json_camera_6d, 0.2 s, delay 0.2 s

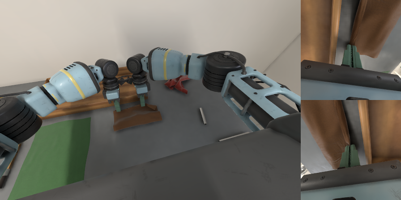R -41 19 594, 7 83 56, -23 -53 82, 2. L -162 44 573, 7 83 55, 22 53 -82, 1. Base. Head -14 52. Camera 499, 0 -62 -78
{"right": {"position": [-0.041, 0.019, 0.594], "rotation": [-0.971, 0.184, -0.154, -0.230, -0.529, 0.817], "gripper": 0.002}, "left": {"position": [-0.162, 0.044, 0.573], "rotation": [0.972, -0.182, 0.149, 0.224, 0.528, -0.819], "gripper": 0.001}, "base": [0.000, 0.000, 0.000], "head": [-0.250, 0.901]}

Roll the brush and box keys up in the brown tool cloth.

{"right": {"position": [-0.040, 0.019, 0.594], "rotation": [-0.971, 0.184, -0.154, -0.230, -0.530, 0.816], "gripper": 0.013}, "left": {"position": [-0.162, 0.044, 0.573], "rotation": [0.972, -0.182, 0.149, 0.224, 0.529, -0.818], "gripper": 0.015}, "base": [0.000, 0.000, 0.000], "head": [-0.250, 0.901]}
